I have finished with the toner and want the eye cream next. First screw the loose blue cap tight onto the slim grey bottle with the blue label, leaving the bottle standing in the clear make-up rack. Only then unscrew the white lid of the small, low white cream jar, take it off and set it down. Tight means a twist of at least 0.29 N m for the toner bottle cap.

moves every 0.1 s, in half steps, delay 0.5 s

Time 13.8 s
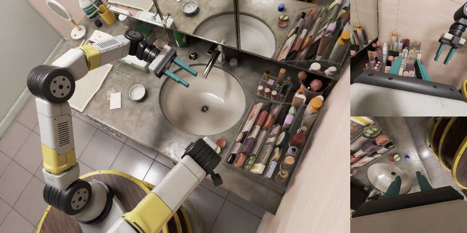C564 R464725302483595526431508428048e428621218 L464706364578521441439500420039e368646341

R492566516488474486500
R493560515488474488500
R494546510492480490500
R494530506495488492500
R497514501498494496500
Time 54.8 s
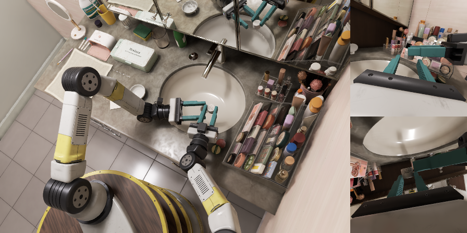C564 R475755358527526593404500528033e486691225 L469761357600500493493500400052e371678360

hold
L499498497500500500460
L499498497500500500460
L499498497500500500460
hold
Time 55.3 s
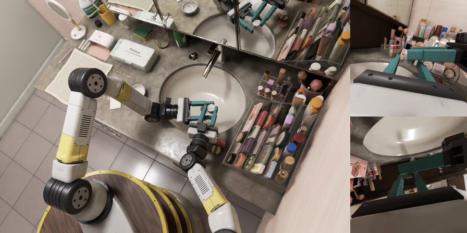C564 R475755358527526593404500528033e486691225 L477762356600500493493500400052e376680360

hold
L498498499500500500463
hold
hold
hold
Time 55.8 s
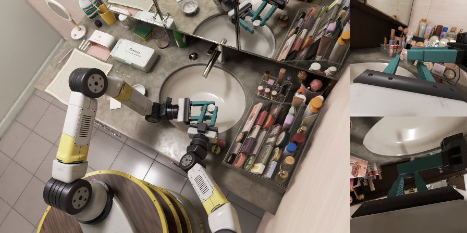C564 R475755358527526593404500528033e486691225 L477762356600500493493500400052e376680360

hold
hold
R499498497501500498510
R499498497501500498509
hold
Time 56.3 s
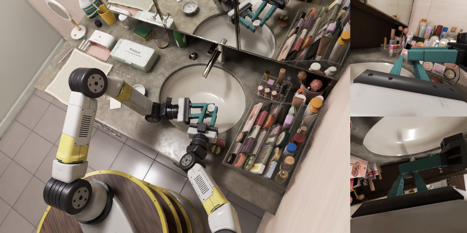C564 R475755358527526593404500528033e486691225 L477762356600500493493500400033e376680360

hold
hold
R498498499
R498498499496500502500
R498498499488498504500
R498498499481496505500 L499498497
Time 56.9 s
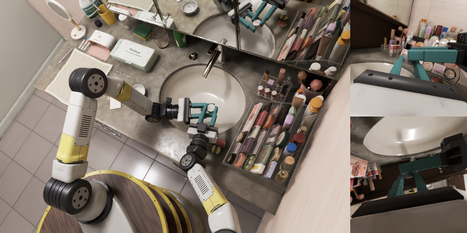C564 R475755357527526593404501528033e486691225 L477762356600500493493500400033e376680360

R498500499473494507500
R499500497467494508500
R498498499467494508500
R499500497467492508500
R499502497465492507500
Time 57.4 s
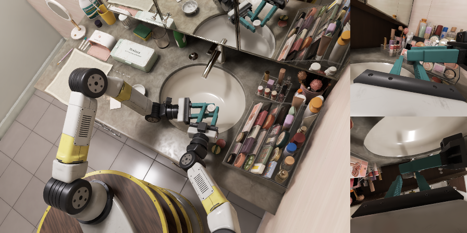C564 R475755358526530592404500527042e485687226 L477762356600500493493500400033e376680360

R499500497465494507500
R498500496466494505500
R499498497468494506500
R498496499468494506500e377462599
R499498497467492504500
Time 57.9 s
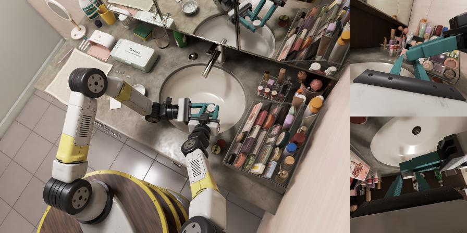C564 R474756358517557581402500521042e472663234 L477762356600500493493500400033e376680360

R501502494466492503500
R501504494464494502500
R500504493464494502500
R500504493466494503500
R500504493467494501500
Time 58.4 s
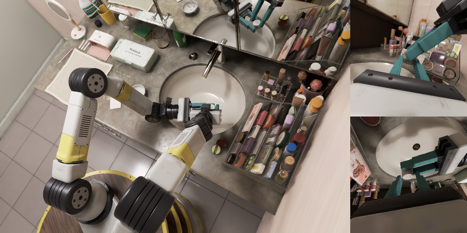C564 R474756358508579561401499514042e442644256 L477762356600500493493500400033e376680360

R500504493467494501500
R500504493467494501500
R499504495468494502500
R499502495474494501500
R500500493484496500500
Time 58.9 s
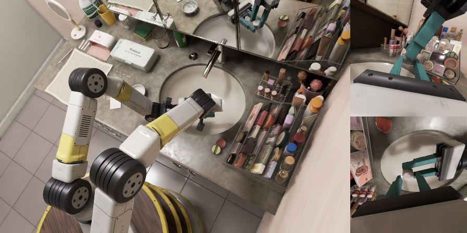C564 R474756358502595532400500507042e426649273 L477762356600500493493500400033e376680360

hold
hold
hold
R499498497500500500460
R499498497500500500460
